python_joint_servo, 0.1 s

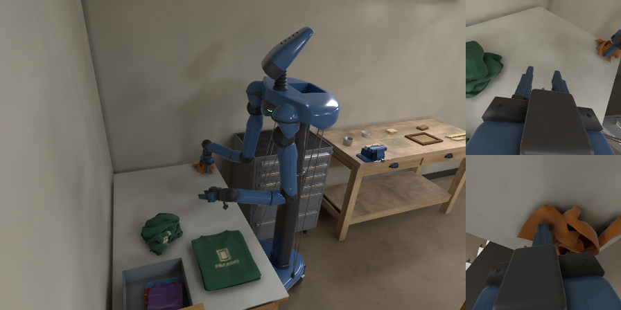R joints 43 1 97 0 -97 -91, 349 -465 15, 1 -1 -100, 74 -67 1, 0. L joints -8 -17 116 51 -54 -57, 453 24 158, 57 -72 -41, -78 -62 0, 40. Torso joints 748. Base. Camera 669 1450 1206, -23 -85 -48, -97 25 3
right.servo_j([0.747, 0.020, 1.691, 0.000, -1.699, -1.584])
right.gripper.move(0.000)
left.servo_j([-0.132, -0.297, 2.028, 0.896, -0.948, -1.002])
left.gripper.move(0.040)
torso.move(0.748)
base.move(0.000, 0.000, 0.000)

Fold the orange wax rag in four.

right.servo_j([0.748, 0.013, 1.688, 0.000, -1.697, -1.585])
right.gripper.move(0.004)
left.servo_j([-0.134, -0.295, 2.029, 0.894, -0.947, -0.998])
